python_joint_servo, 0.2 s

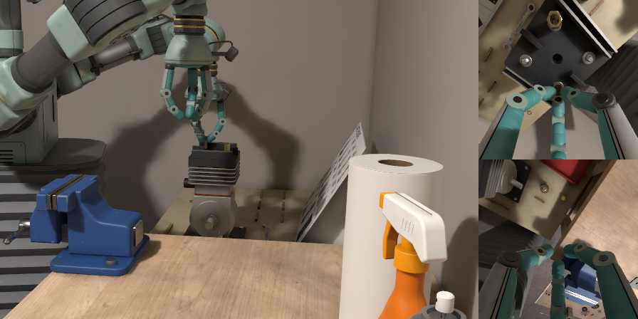R joints 130 45 -100 111 -98 120 -51, 400 -216 349, 0 0 -100, -25 -97 0, 16, tips 0 -16 147, 14 9 147, -14 8 146. L joints 114 22 -99 101 -102 105 -79, 461 64 254, 0 0 -100, -53 -85 0, 7, tips 0 12 145, 10 -6 146, -10 -6 146. Torso joints 294. Base. Camera 314 -1334 494, 16 97 -21, 99 -16 3
right.servo_j([2.269, 0.784, -1.745, 1.932, -1.717, 2.102, -0.889])
right.gripper.move(0.016)
right.move_thumb(0.000, -0.016, 0.147)
right.move_index(0.014, 0.009, 0.147)
right.move_middle(-0.014, 0.008, 0.146)
left.servo_j([1.991, 0.389, -1.720, 1.761, -1.774, 1.834, -1.380])
left.gripper.move(0.007)
left.move_thumb(0.000, 0.012, 0.145)
left.move_index(0.010, -0.006, 0.146)
left.move_middle(-0.010, -0.006, 0.146)
torso.move(0.294)
base.move(0.000, 0.000, 0.000)

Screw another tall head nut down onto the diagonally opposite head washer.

right.servo_j([2.269, 0.785, -1.745, 1.933, -1.717, 2.102, -0.888])
left.servo_j([2.018, 0.387, -1.752, 1.762, -1.737, 1.799, -2.003])
left.gripper.move(0.004)
left.move_thumb(0.000, -0.004, 0.136)
left.move_index(-0.011, 0.007, 0.131)
left.move_middle(0.011, 0.006, 0.131)
